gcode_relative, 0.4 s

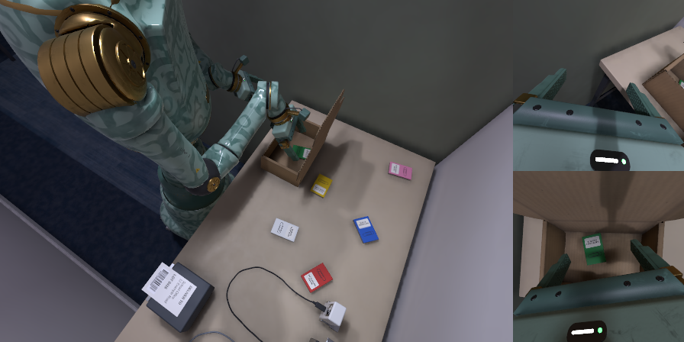R 419 -79 86, 51 -21 -84, -38 -92 0, 110. L 336 183 70, 84 15 -53, 18 -98 1, 110. Base. Camera 227 -551 765, 5 49 -87, 99 -10 1

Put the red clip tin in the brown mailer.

T1 G91 G1 X-55.8 Y-55.4 Z40.7 A-2.5 B-2.4 C-5.5 S110.0
